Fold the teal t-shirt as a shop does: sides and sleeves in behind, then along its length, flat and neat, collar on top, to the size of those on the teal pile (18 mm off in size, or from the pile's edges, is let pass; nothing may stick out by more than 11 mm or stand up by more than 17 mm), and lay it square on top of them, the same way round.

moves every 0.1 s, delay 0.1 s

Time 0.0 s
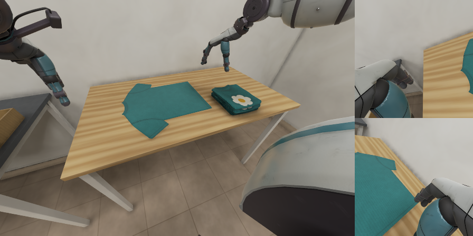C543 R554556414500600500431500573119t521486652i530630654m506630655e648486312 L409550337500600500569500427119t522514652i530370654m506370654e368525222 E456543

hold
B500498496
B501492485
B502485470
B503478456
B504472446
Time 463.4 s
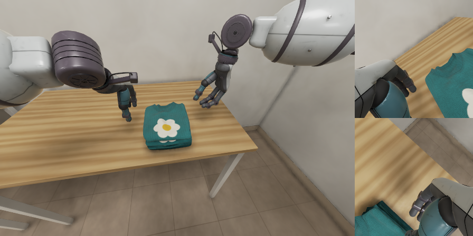C542 R530572360432570480567571521031t521532653i530584654m506583655e644510301 L457574345500600502510502401068t522487653i530398655m506398654e356514265 E490542

R506495496500499500500t500491500i500509500m500509500 L495496495t500508500i500492500m500491500
R507495496500498499500t501490500i500510500m500510500 L495496494t500510500i500490500m500490500
R508495497t501489500i500510500m500511500 L494496493t500511500i500489500m500489500
R508495497500498499500t500489500i500510500m500511500 L493495493t500511500i500489500m500489500
R509495496500498499500t500489500i500511500m500511500 L493494493t500511500i500490500m500489500
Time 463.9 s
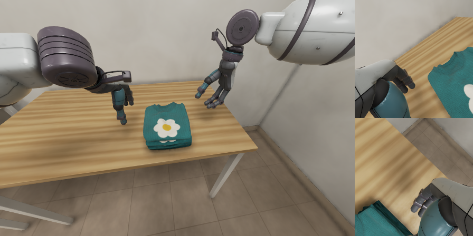C542 R534569358433571478567570523061t521518653i530599654m506599655e646510299 L454572342500600502510502401099t521501653i530382655m506382654e354514260 E490542

R509494495501498499500t500489500i500511500m500511500 L493494492t500511499m500489500
R509493495501498499500t500489500i500511500m500511500 L493494491t500509499i500493499m500491500
R510493494500498499500t500488500i500511500m500511500 L492494491i500494499
R510494494500497499500t500488500i500511500m500510500 L491494491
R510494495500497499500t500489500i500510500m500510500 L491494491
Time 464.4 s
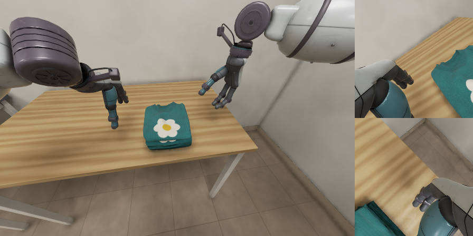C542 R539566355435572476567569526097t521499653i530617655m506617655e650510295 L450568338500600502510502401119t521514652i530371654m506370655e350514254 E490542

R510493495500497499500t500490500i500510500m500511500e506506495 L491493491e494496486
R511492494500498499500t500491499m500510500e506508495 L491493490
R511493494500498498500i500505499 L492493490
R511493494501497499500 L491494490
R510493494501497499500 L491494491
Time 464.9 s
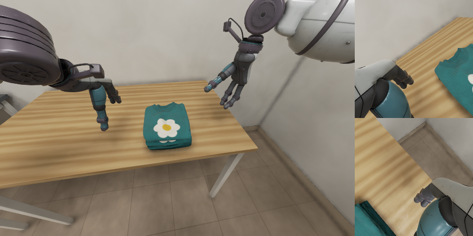C542 R545562352438574474568567530119t521487652i530628654m506629655e653513291 L445565332500600502510502401119t521514652i530371654m506370655e347514247 E490542

R510493495500498499500 L492494491
R510493495500498499500 L492493491
R510494495500497499500 L492493491
R510494495500497499500 L492494491
R509494495500498498500 L492494492
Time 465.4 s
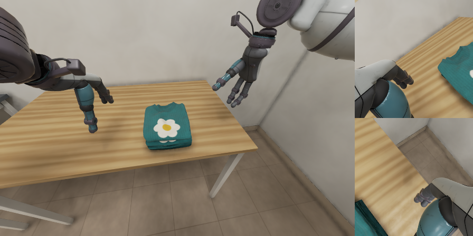C542 R551559349441575471567566534119t521487652i530628654m506630655e656513288 L441561327500600502510502401119t521514652i530371654m506370655e344515239 E490542

R508494495500498499500 L492495493
R508494496500498499500 L493495493
R508495496500498499500 L495495493
R507495496 L495495493
R506496497500499499500 L495496494
